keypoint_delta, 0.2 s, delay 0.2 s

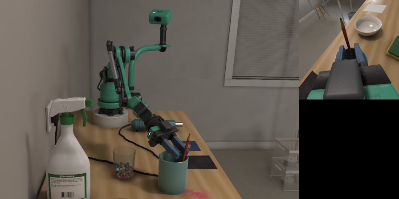R 94 373 812, 60 41 -69, -75 0 -66, 24. Camera 489, 1 27 96, 100 -4 0

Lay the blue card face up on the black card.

R494491510500500501501500501
